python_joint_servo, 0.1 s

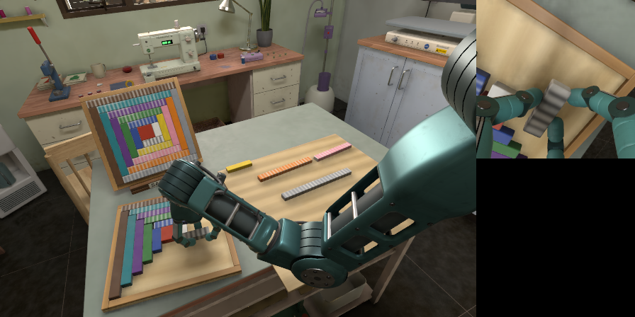R joints -34 18 107 -34 -100 -136, 452 179 65, -1 -1 -100, -91 41 0, 30, tips 0 -24 152, 20 11 152, -20 11 152. Torso joints 651. Base. Camera 73 330 583, 64 -48 -60, -64 -76 -7
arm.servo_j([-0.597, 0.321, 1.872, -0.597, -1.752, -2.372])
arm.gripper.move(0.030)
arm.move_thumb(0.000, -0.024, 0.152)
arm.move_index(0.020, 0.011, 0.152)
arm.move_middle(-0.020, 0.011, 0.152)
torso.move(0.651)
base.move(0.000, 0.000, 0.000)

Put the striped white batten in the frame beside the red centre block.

arm.servo_j([-0.662, 0.402, 1.738, -0.621, -1.745, -2.278])
arm.gripper.move(0.015)
arm.move_thumb(0.000, -0.019, 0.151)
arm.move_index(0.015, 0.009, 0.150)
arm.move_middle(-0.015, 0.009, 0.150)
